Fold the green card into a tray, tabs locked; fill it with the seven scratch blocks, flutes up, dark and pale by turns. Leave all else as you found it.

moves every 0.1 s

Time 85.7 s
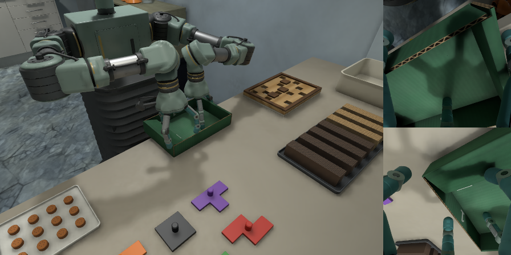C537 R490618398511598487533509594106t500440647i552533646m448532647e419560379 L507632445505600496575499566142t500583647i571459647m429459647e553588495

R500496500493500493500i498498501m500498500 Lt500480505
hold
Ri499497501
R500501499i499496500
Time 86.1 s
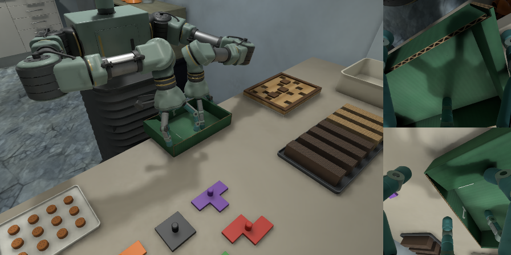C537 R490616398517597481533512594105t500440647i551533647m448530647e417560379 L507632445505600496575499566142t500582647i571459646m429459647e553588495

R498501500499502499500t500505500i497495500m504497500
R492503504501508498500t500512500i492492500m510493500
R486504507502516497500i491492500m510494500
R483506508505521498500t500508500i490493500m510494500
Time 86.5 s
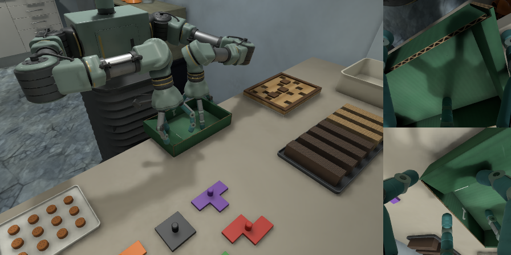C537 R487617400517597481544510589082t500451647i542525646m457525647e416561378 L507632445505600496575499566142t500582647i571459646m429459647e553588495

R484506507508522501500t500504500i490493500m511494500 Li500501501
R486507506511521504500t500503500i490493500m510494500
R488508506513521507500t500510500i492495501m510494500
R489509505514520509500t500512500i497497501m504498500
